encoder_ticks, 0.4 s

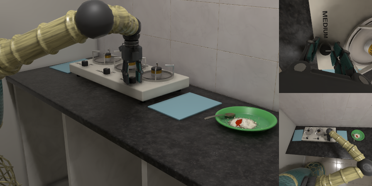R joints 137 59 42 113 -71 -76 -29, 661 -365 93, 0 0 -100, 94 -34 -1, 46. Torso joints 537. Base. Camera -346 -1612 597, 61 72 -34, 76 -65 -2
3605,2715,2520,3330,1241,1181,1724,46,537,0,0,2048

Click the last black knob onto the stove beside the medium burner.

3622,2712,2523,3325,1256,1165,1718,46,537,0,0,2048
